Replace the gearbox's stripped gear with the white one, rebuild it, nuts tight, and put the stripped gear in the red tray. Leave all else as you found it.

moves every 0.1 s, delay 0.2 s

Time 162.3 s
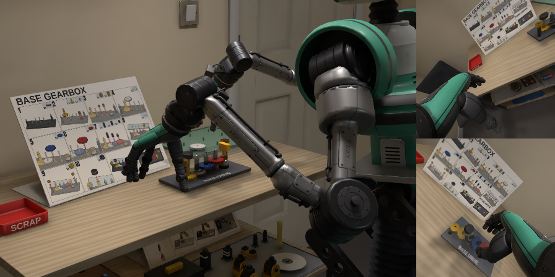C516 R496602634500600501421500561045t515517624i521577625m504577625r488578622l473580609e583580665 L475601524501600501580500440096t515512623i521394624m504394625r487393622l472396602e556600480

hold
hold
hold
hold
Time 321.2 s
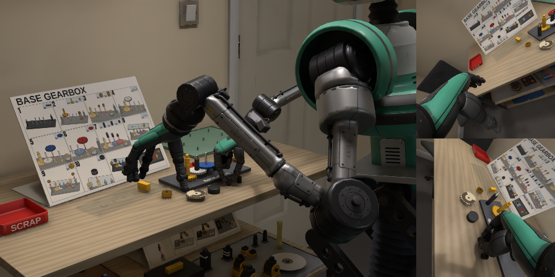C516 R513636632500600500400500502002t515533624i516556625m507543570r490540562l479539556e603570683 L475601525500600500580500440096t515512623i521394624m504394625r487393622l472396602e555600480

R486473516500516500500m500500497r500500497l500500498
R483471519500519501500
R483472519500519501500m500500497r500501497l500501498
R483472519501519501500
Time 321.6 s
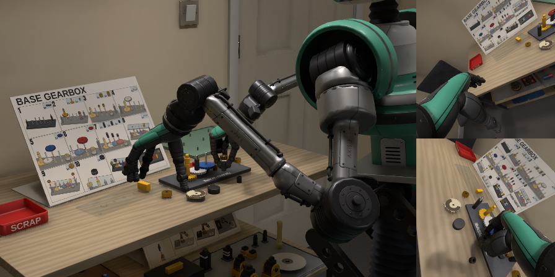C516 R508626637499600500402499520002t515533624i516556625m507544567r490540559l479539554e600566684 L475601525500600500580500440096t515512623i521394624m504394625r487393622l472396602e556600480

R483473518501519501500m500500497l500501498
R483476517500519501500m500501498r499501498e484489494
R485482516500517500500
R490498511501511500500
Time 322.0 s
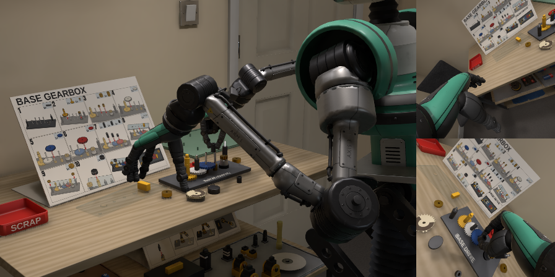C516 R501615645497600501411497546003t515533624i516556625m507544564r490541557l479540552e595562682 L475601525500600500580500440096t515512623i521394624m504394625r487393622l472396602e556600480

R495513505501505500500t501513496m500501499r500502499l500501500
R499514501
R500505501
hold
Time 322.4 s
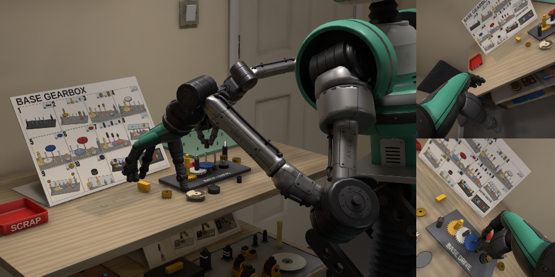C516 R498617648498600502417497555003t515533624i516556625m507545563r490543556l478541551e592563680 L475601525500600500580500440096t515512623i521394624m504394625r487393622l472396602e556600480

hold
hold
R500502501499500500500
R499505501498500500500
R499506501
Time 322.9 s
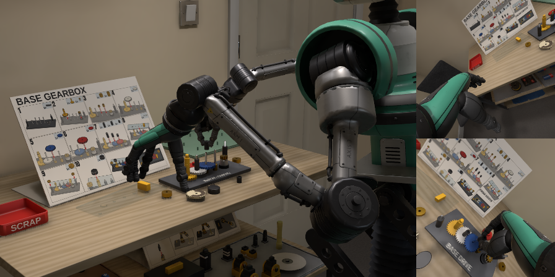C516 R499618648498600502416497555003t515533624i516556625m507545563r490543556l478541551e593563680 L475601525500600500580500440096t515512623i521394624m504394625r487393622l472396602e556600480

R499505501
R500505500
R500506500
hold
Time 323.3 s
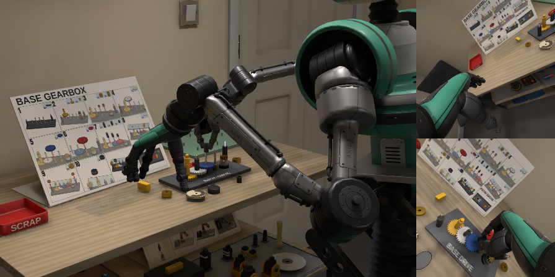C516 R498620649498600500416498555003t515533624i516556625m507545563r490543556l478541551e593565680 L475601525500600500580500440096t515512623i521394624m504394625r487393622l472396602e556600480

R501502500
hold
hold
R500510500
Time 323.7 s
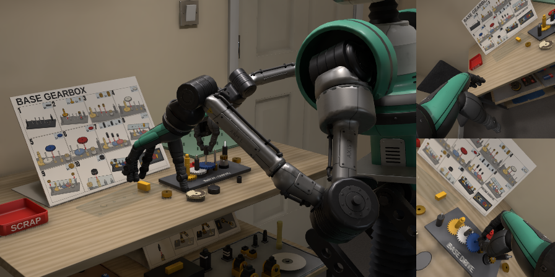C516 R498621648498600500416498555003t515533624i516556626m507545563r490543556l478541551e593565680 L475601525500600500580500440096t515512623i521394624m504394625r487393622l472396602e556600480

R500518500
R500519500
R500513499t501509498i501491497
R501507499t500503499i500497499
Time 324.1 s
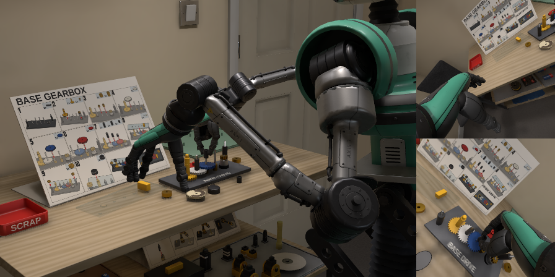C516 R498626649498600500416498555003t515533624i516556626m507545563r490543556l478541551e593568679 L475601525500600500580500440096t515512623i521394624m504394625r487393622l472396602e556600480

R501502500t500499500i500501500
Ri500501500
R500500500t500498500i500501500
Rt500497500i500502500
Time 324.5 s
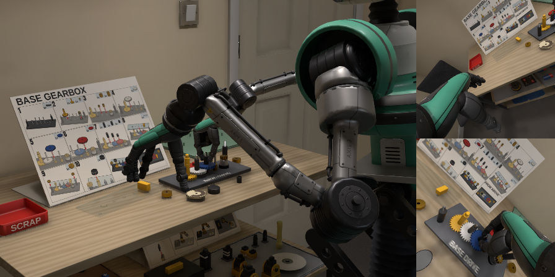C516 R498629648498600500416498555006t515531624i516559626m507545563r490543556l478541551e593569679 L475601525500600500580500440096t515512623i521394624m504394625r487393622l472396602e556600480

Rt500495500i499506499m500500502r500499501l500499501
Ri499507499m500501504r500499502l500499504
Rt500499500i499505500m500499505r500498506l500499503
Rm499498507r500499504l501499506
R500498500m499499504r500499507
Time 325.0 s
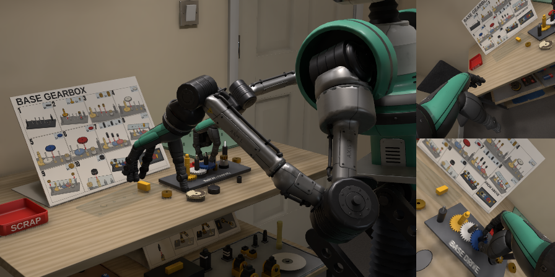C516 R498629648498600500416498555013t514527624i515564625m507546565r490542557l478540553e593569679 L475601525500600500580500440096t515512623i521394624m504394625r487393622l472396602e556600480

R500490500m499501503r500499505l501499504e499493502
R501480500t500499500i500501499m500500502r500499503l500500502e500489504
R502474500500499500500m500500502r500500502l500500501e501487505
R505475498500497500500i500501500m500500502r500500501
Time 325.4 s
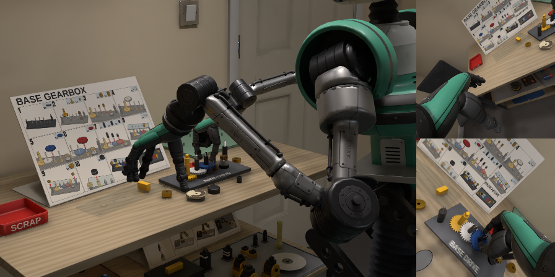C516 R498626648498600500416498555012t515528624i515566626m506545570r490540565l479539559e593566679 L475601525500600500580500440096t515512623i521394624m504394625r487393622l472396602e556600480

R514483493500491499500m500500502
R524493488500486499500
R530498486500483499500
R531499486500482499500
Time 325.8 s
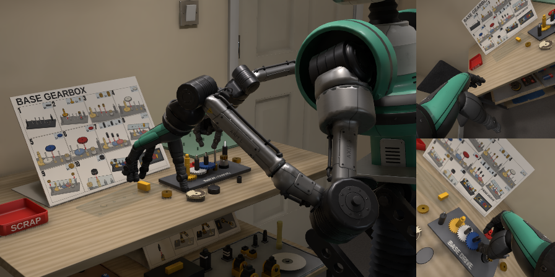C516 R502618646498600500412498548014t514527624i515567626m506544573r490540566l478539559e597563683 L475601525501600500580500440096t515512623i521394624m504394625r487393622l472396602e555600480

R529501487500481499500e524494511
R526504488500482499500
R522509489499485499500
R519516491499488498500
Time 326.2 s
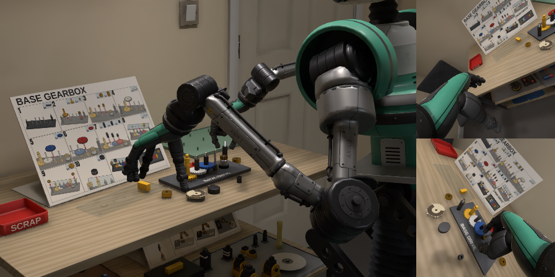C516 R514618641499600500403499524014t514527624i515567626m506544573r490540566l478539559e607562687 L475601525500600500580500440096t515512623i521394624m504394625r487393622l472396602e556600480

R513524494500493499500
R508530496
R504531498
R501526499
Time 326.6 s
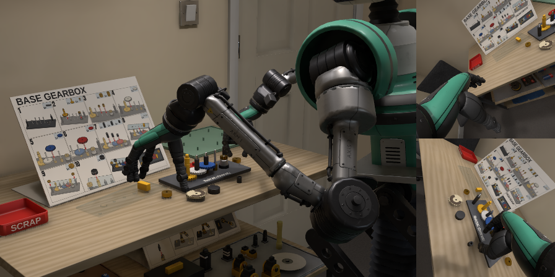C516 R521626637500600500400500509014t514527624i515567626m506544573r490540566l478539559e612565688 L475601525500600500580500440096t515512623i521394624m504394625r487393622l472396602e556600480

R500515500
R500505500
R500500500
hold
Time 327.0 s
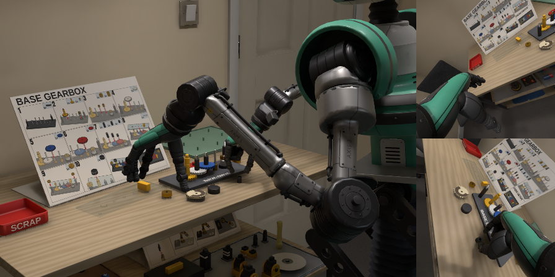C516 R522635637500600500400500510014t514527624i515567626m506544573r490540566l478539559e612569687 L475601525500600500580500440096t515512623i521394624m504394625r487393622l472396602e556600480

R500501500
R500506501
R500511501500499500500e500501500
R501513500
R500512500
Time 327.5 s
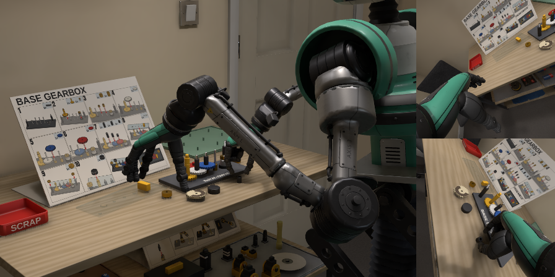C516 R522637637500600500400500509014t514527624i515567626m506544573r490540566l478539559e612570686 L475601525500600500580500440096t515512623i521394624m504394625r487393622l472396602e556600480

R500508500
R500503500
hold
Rt500502500i500496500
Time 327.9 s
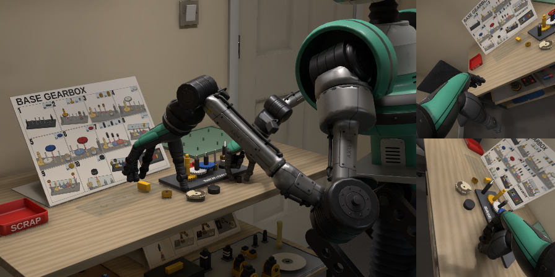C516 R522641637500600500400500509014t514527624i515567626m506544573r490540566l478539559e611571686 L475601525500600500580500440096t515512623i521394624m504394625r487393622l472396602e556600480

Rt500504500i500494500
hold
Rt501504500i501494500
Rt501503500i501494500
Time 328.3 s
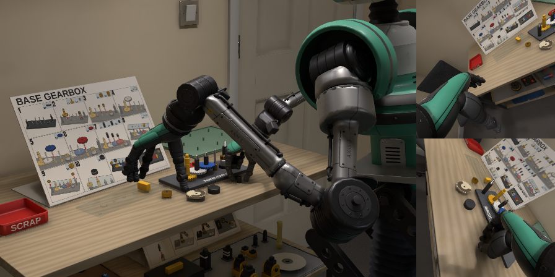C516 R522641637500600500400500509008t515531624i515562626m506544574r490540566l478539559e611571686 L475601525500600500580500440096t515512623i521394624m504394625r487393622l472396602e556600480

Rt500503500i501494500
Rt500503500i501494500
Rt500503499i500495498m500499500
Rt501508497i501491496m500499498r500500497l501500498
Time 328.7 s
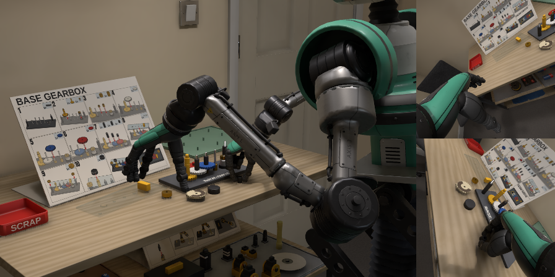C516 R522641637500600500400500509004t515532624i516558626m506544574r490540566l478539559e611571686 L475601525500600500580500440096t515512623i521394624m504394625r487393622l472396602e556600480

Rt501513496i502488495m500500497
R500498501m500500497r500500497l501500497
R498489502t501513496m500500497r500500497
R495478505m500500497r500500497l500500498
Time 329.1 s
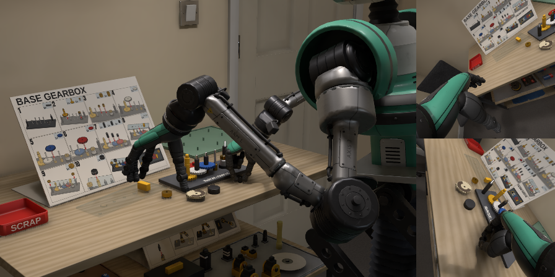C516 R522640637500600500400500509002t515533624i516556625m506544571r490540563l479539557e611571686 L475601525500600500580500440096t515512623i521394624m504394625r487393622l472396602e556600480

R487470513500501501500t502508498i501492497m500500497r500500497l500500498
R480466521500503501500t502504499i501495498m500500497r500500497l500500498
R475464525500503501500m500500497r500501498l500501498e493480503
R475465525500502501500e492480502
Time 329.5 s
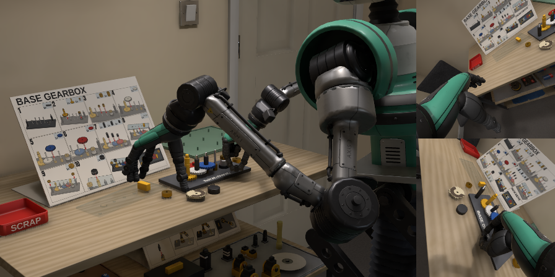C516 R517630642499600500401499511002t515533624i516557625m506544568r490540560l479539554e611566687 L475601525500600500580500440096t515512623i521394624m504394625r487393622l472396602e556600480

R475468525500502501500i500495499r499502499e492483501
R477474523500503501500e492488500
R485492515500502501500
R494510507
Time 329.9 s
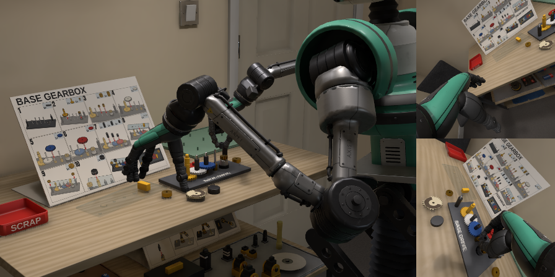C516 R507617652498600500401498514003t515533624i516557626m506544566r490542558l479541553e608559688 L475601525500600500580500440096t515512623i521394624m504394625r487393622l472396602e556600480

R499514501t501506499i501494498
Rt501505499
hold
hold
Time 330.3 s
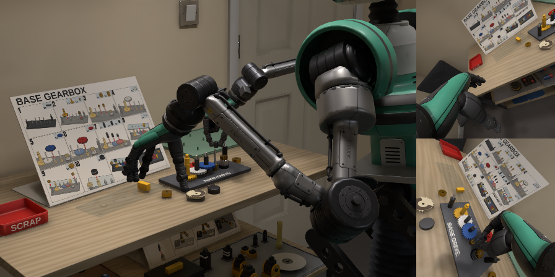C516 R505620654498600500401498515003t516532624i516557626m506544565r490542558l478541553e607561687 L475601525500600500580500440096t515512623i521394624m504394625r487393622l472396602e556600480

R500500500
R499501499501500500500
R498502499
R499502499
R500503500
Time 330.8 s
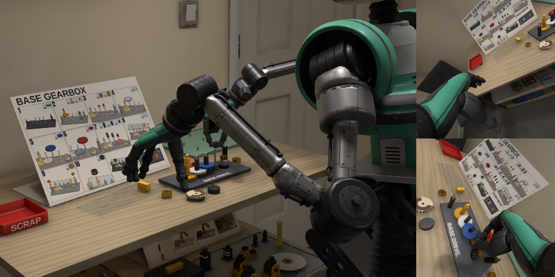C516 R505620654497600501401497515003t516532624i516557626m506544566r490542558l478541553e606561687 L475601525500600500580500440096t515512623i521394624m504394625r487393622l472396602e556600480

R500504500
R500505500
R500506500
R500505499
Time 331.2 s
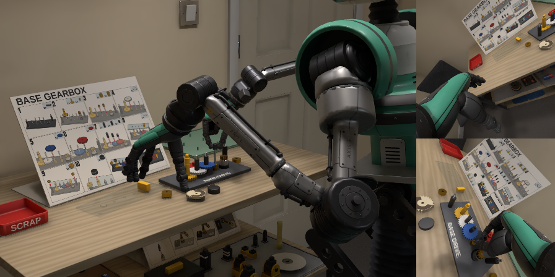C516 R505622654498600501401497515003t516532624i516557626m506544566r490542558l478541553e606562687 L475601525500600500580500440096t515512623i521394624m504394625r487393622l472396602e556600480

hold
hold
hold
R502488499500501500500
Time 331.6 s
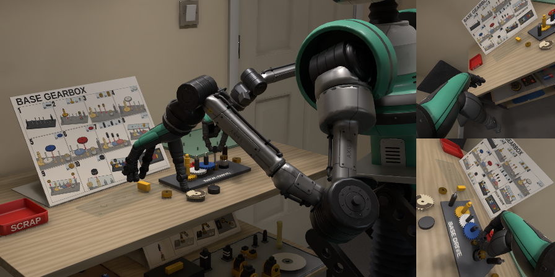C516 R505623654498600501401497515003t516532624i516557626m506544566r490542558l478541553e606562687 L475601525500600500580500440096t515512623i521394624m504394625r487393622l472396602e556600480

R505478496500503500500
R515481486500509500500e503492503
R526492475500515500500
R531500470500519500500t500506498
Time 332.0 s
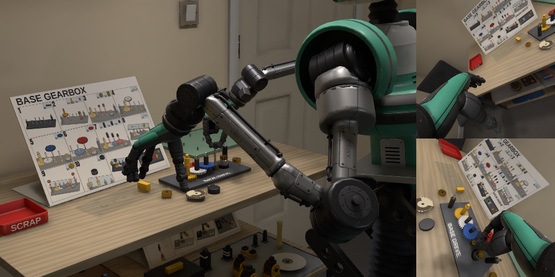C516 R506618652497600501402497518003t516533624i516557626m506544565r490542558l478541553e607560687 L475601525500600500580500440096t515512623i521394624m504394625r487393622l472396602e556600480

R530505471500520500500t500507498i501493498
R524514476500516499500t500509497i501492497m500501499r500501499l500501499
R518523482500510499500t500510497i501491496m500501498r500501498e493513494
R510533489t501511497i502489496l500501498e496514494
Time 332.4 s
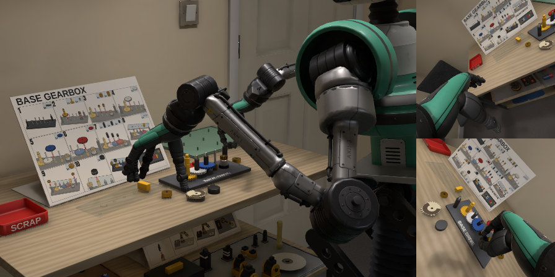C516 R518618641497600501409497542002t515533624i516557626m506544565r490542558l478541553e605564686 L475601525500600500580500440096t515512623i521394624m504394625r487393622l472396602e555600480

R504537496t501506498i501494498e499516494
R502536498t501504499i501496499l501500500e500516495
R501530499500500500500t501505499i501495499m500500501r500500501e500513496
R500518500t500505499
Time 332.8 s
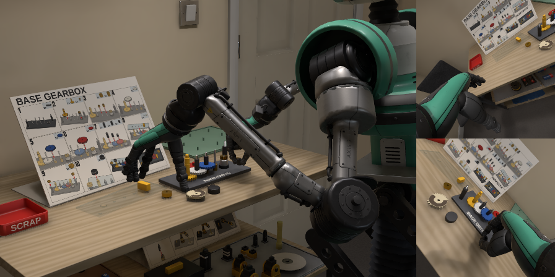C516 R521632637498600501412498548002t515534624i516557625m506545564r490543556l478542551e604570684 L475601525500600500580500440096t515512623i521394624m504394625r487393622l472396602e556600480

Rl500499501
Ri500495498m500499501r500499501
Rt501505499
R501501500
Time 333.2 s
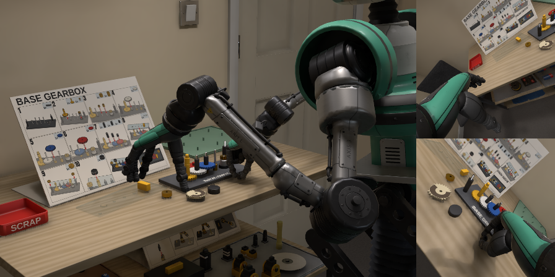C516 R521638637498600502412497548003t515533624i517557626m506545565r490543557l478541552e604572683 L475601525500600500580500440096t515512623i521394624m504394625r487393622l472396602e555600480

R500505499499500501500
R500509499498500502500t501504499i501496499
R500507499t500501500i500499500
R501503500t500499500i500501500
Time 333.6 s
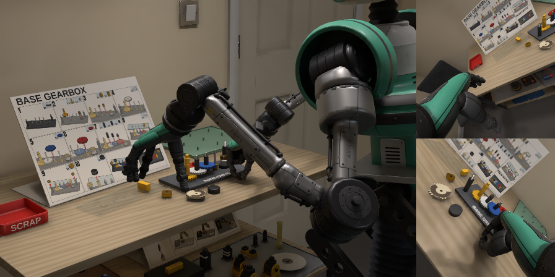C516 R521639637497600501412497548002t515533624i516557625m507544565r490542558l478541553e605573683 L475601525500600500580500440096t515512623i521394624m504394625r487393622l472396602e556600480

Rt500498500i500501500
Rt500498500i500502500
Rt500497500i500503500
Rt500494500i499507500m500500501r500500501l500500501
Rt500493500i499507500m500499503r500500502l500499504
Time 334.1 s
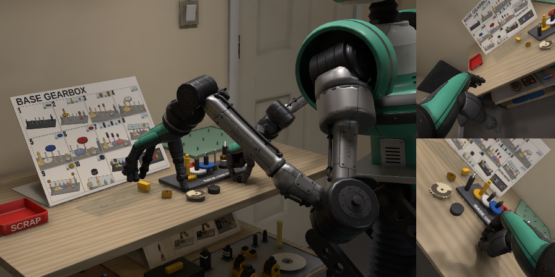C516 R521641637496600500412497548005t515531624i516559626m507544565r490542558l478541553e605574683 L475601525500600500580500440096t515512623i521394624m504394625r487393622l472396602e556600480

Rt500493500m500498504
Rt500495500m500498504r500497504l500500503
R500498500m500499503r500498504l501500502
R500489500i500501500m500500502
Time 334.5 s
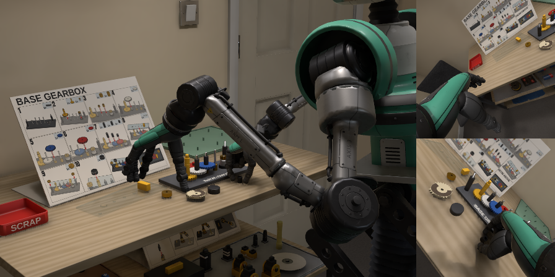C516 R521641637496600500412497548015t515524624i515566626m507542569r490541560l478540556e605574683 L475601525500600500580500440096t515512623i521394624m504394625r487393622l472396602e556600480

R500477500t500502500m500500502r500500502l501500502
R499463501t500504500r500500502e499483506
R498455502t500500501i500504500m500501502l500500501e499478507
R495459506503496500500t500493500i500510500r500501501l500499501e499478506
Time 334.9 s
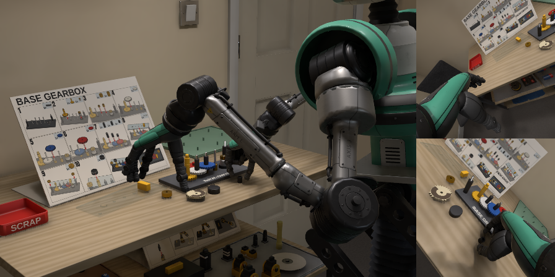C516 R521635637496600500412497548016t515523624i515567626m507542572r490539564l479540558e606570684 L475601525500600500580500440096t515512623i521394624m504394625r487393622l472396602e555600480

R491470510505492500500t500486500i500514500r500501501
R488483512508488500500t500485500i500515500m500501501
R488491513509485501500t500489500
R487497514510484501500
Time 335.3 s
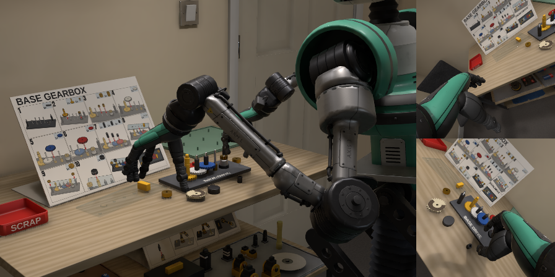C516 R518619640495600506408494539034t515513625i515581626m507543573r490540566l478539559e605563686 L475601525500600500580500440096t515512623i521394624m504394625r487393622l472396602e556600480

R486498515510484501500
R486499515510484500500
R486500516510484500500
R486500516510484501500e501490502
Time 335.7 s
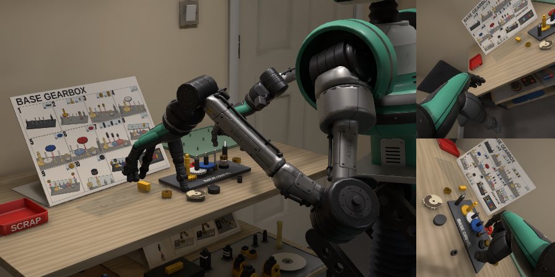C516 R512618647492598519402489515042t515508625i515586626m507543574r490540566l478539560e606560687 L475601525500600500580500440096t515512623i521394624m504394625r487393622l472396602e556600480

R486500516510483501500
R486500516510483501500
R486500516509484501500
R486499516509484501500
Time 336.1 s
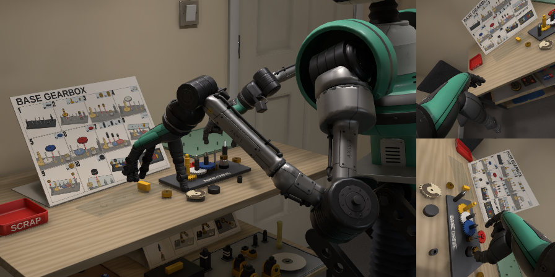C516 R507618653487595529401489493042t515507625i515586626m507543574r490540566l478539560e606556688 L475601525500600500580500440096t515512623i521394624m504394625r487393622l472396602e556600480

R486500516510484501500
R486500515510484501500
R487501515510484501500
R488502514510484501500
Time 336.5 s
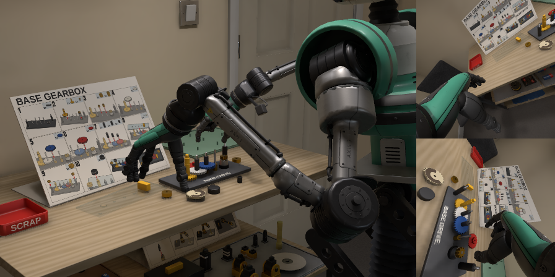C516 R501618660479590538405491469042t515507625i515586626m507543574r490540566l478539560e606553688 L475601525500600500580500440096t515512623i521394624m504394625r487393622l472396602e556600480

R489504513510484500500
R490506512509484500500e493489498
R492510510508486501500e494491498
R493519509505491501500
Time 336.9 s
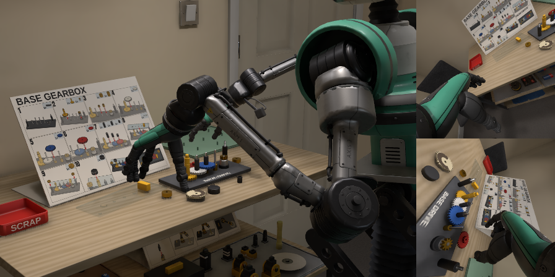C516 R495620667468583545417498445042t515507625i515586626m507543574r490540566l478539560e604550687 L475601525500600500580500440096t515512623i521394624m504394625r487393622l472396602e556600480

R493528509
R495532506
R498527502
R500516500
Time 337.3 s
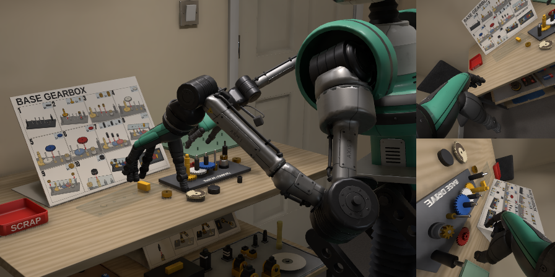C516 R492628670464581546421500438042t515507625i515586626m507543574r490540566l478539560e600553686 L475601525500600500580500440096t515512623i521394624m504394625r487393622l472396602e556600480

hold
hold
hold
R500506500
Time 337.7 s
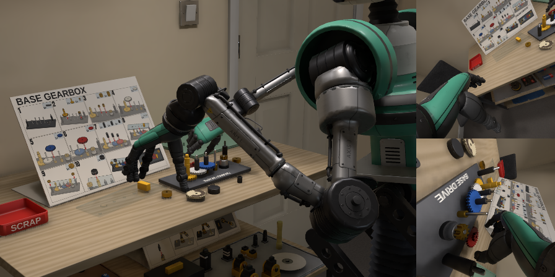C516 R492634671463581546421500438042t515507625i515586626m507543574r490540566l478539560e600556685 L475601525500600500580500440096t515512623i521394624m504394625r487393622l472396602e556600480

R499512500
R499515500
R499512500
R500508500
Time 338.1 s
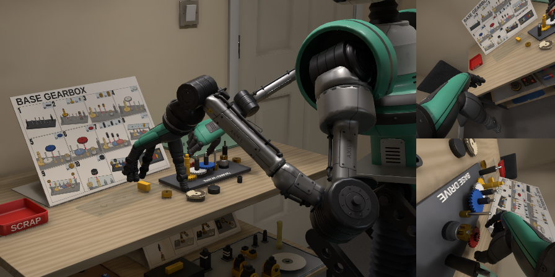C516 R492637671464581546421500438042t515507625i515586626m507543574r490540566l478539560e599559685 L475601525500600500580500440096t515512623i521394624m504394625r487393622l472396602e556600480

hold
hold
hold
R501501500
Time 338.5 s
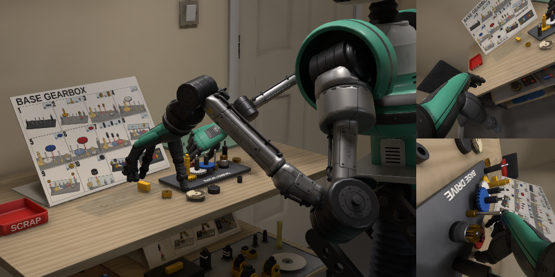C516 R492640671463581546421500438042t515507625i515586626m507543574r490540566l478539560e599561684 L475601525500600500580500440096t515512623i521394624m504394625r487393622l472396602e556600480

R501503500
R500504500
R500504499
R500503499
R500500500
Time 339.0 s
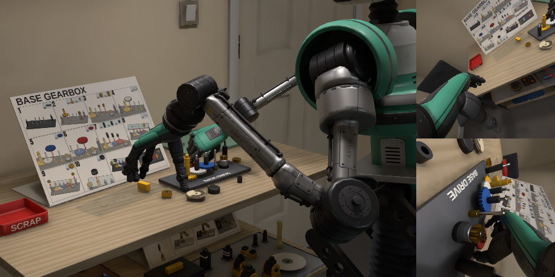C516 R492641671463581546421500438043t515507625i515586626m507543574r490540566l478539560e599562684 L475601525500600500580500440096t515512623i521394624m504394625r487393622l472396602e556600480

R500499501i500501500
hold
hold
hold
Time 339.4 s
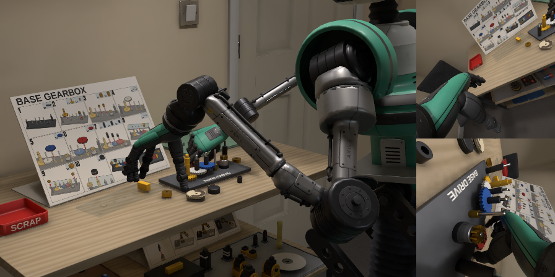C516 R492641671464581546421500438043t515507625i515586626m507543574r490540566l478539560e599562684 L475601525500600500580500440096t515512623i521394624m504394625r487393622l472396602e556600480

hold
R500500500500499500500
Rt500502500i500498500
Rt500504500i500496500
hold
Rt500504500i500496500
Rt501504500i500496500
